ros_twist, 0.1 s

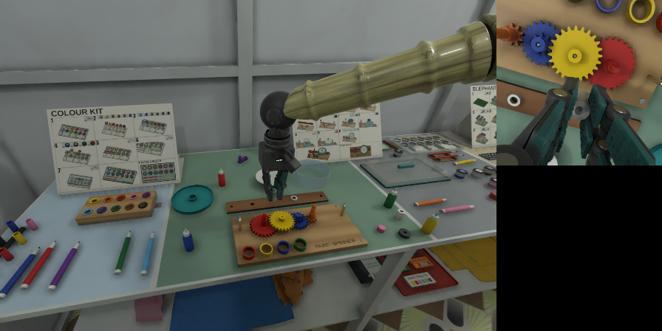R 586 -191 915, 0 -1 -100, 3 100 -1, 14. Base. Camera 137 -20 1304, 82 -18 -54, -21 -98 0

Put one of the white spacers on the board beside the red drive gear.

twist: {linear: {x: -0.077, y: 0.223, z: 0.011}, angular: {x: 0.00, y: 0.00, z: 0.00}}
gripper: {position: 0.000}
cmd_vel: {linear: {x: 0.000, y: 0.000}, angular: {z: 0.00}}
